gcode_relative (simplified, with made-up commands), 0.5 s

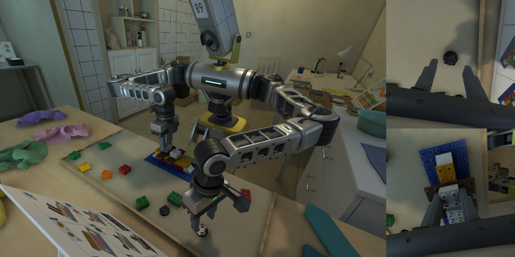R 354 -69 88, 0 0 -100, -100 0 0, 30. L 534 197 60, 0 0 -100, 94 -33 0, 45. Base. Camera 802 302 493, -76 -43 -49, -51 86 5

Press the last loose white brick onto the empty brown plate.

T1 G91 G1 X0.2 Y-0.1 Z-13.5 A0.2 B0.1 C0.0 S0.5
